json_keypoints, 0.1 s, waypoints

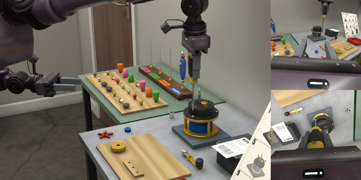R 449 -463 238, 0 0 -100, 61 79 0, 33. L 297 -77 159, 50 -87 1, -87 -50 0, 49. Base. Camera -629 -1207 693, 69 63 -36, 67 -75 -4
{"right": {"points": [449.1, -462.7, 357.8, 432.4, -483.6, 237.9, 464.7, -441.9, 237.7]}, "left": {"points": [237.3, 26.4, 158.5, 267.3, -94.8, 159.0, 327.4, -60.0, 159.3]}, "base": [0.0, 0.0, 0.000]}

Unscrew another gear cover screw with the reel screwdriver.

{"right": {"points": [448.5, -462.6, 351.8, 441.8, -470.5, 231.9, 454.1, -454.7, 231.8]}, "left": {"points": [237.5, 26.7, 158.3, 267.5, -94.5, 159.1, 327.6, -59.7, 159.3]}, "base": [0.2, -0.6, 0.001]}
